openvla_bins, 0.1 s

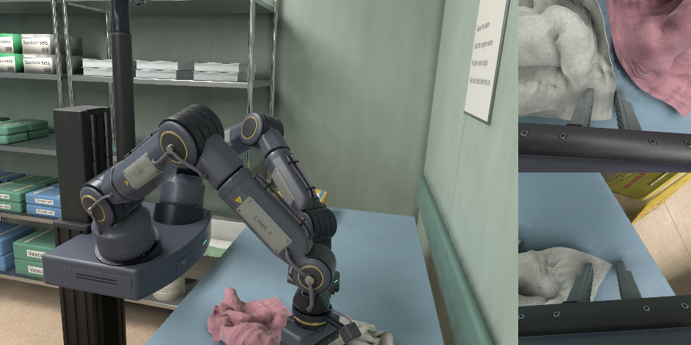R 89 381 792, -3 97 24, -72 14 -68, 30. L 120 331 999, -3 97 24, -78 -17 60, 28. Base. Camera 1409, 3 -97 -24

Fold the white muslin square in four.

129 129 128 127 128 128 52 129 129 128 128 128 127 48 128 128 128
